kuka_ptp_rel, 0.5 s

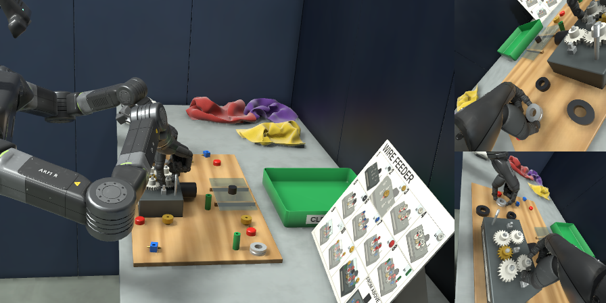R joints 87 29 -69 108 65 -76 31, 499 -5 86, -1 0 -100, 71 71 -1, 16, tips 15 25 124, 16 68 126, 6 44 73, -10 39 64, -22 40 58. L joints 49 56 -31 116 59 -77 18, 506 258 27, 0 0 -100, -92 39 0, 20, tips 15 -22 124, 15 -69 125, 7 -44 68, -10 -40 60, -21 -39 54. Torso joints 181. Base. Camera 340 -1445 762, 19 91 -38, 98 -18 8

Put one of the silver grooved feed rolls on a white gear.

R: PTP_REL {A1 4.41, A2 1.26, A3 3.72, A4 -2.76, A5 4.78, A6 -3.78, A7 -1.47}
R: GRIP(31.0)
R: SET_thumb({thumb_x -0.9, thumb_y -11.2, thumb_z 0.0})
R: SET_index({index_x -0.9, index_y 10.7, index_z 0.1})
R: SET_ring({ring_x 0.0, ring_y 1.0, ring_z 0.8})
R: SET_little({little_x 0.7, little_y -1.1, little_z 2.0})
L: PTP_REL {A1 8.99, A2 -1.87, A3 0.79, A4 0.45, A5 5.62, A6 -8.38, A7 0.01}
L: GRIP(5.2)
L: SET_middle({middle_x 0.0, middle_y 0.0, middle_z -2.3})
L: SET_ring({ring_x -0.4, ring_y -1.2, ring_z -2.3})
L: SET_little({little_x -0.7, little_y -1.0, little_z -2.4})
